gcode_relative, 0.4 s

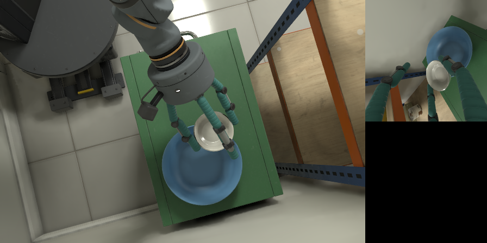R 601 -307 132, 60 -50 -62, -80 -45 -40, 91. Camera 535 -361 881, -2 9 -100, 97 25 1

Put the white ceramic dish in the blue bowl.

G91 G1 X-4.1 Y-59.9 Z-12.6 A0.0 B0.6 C-4.3 S81.4
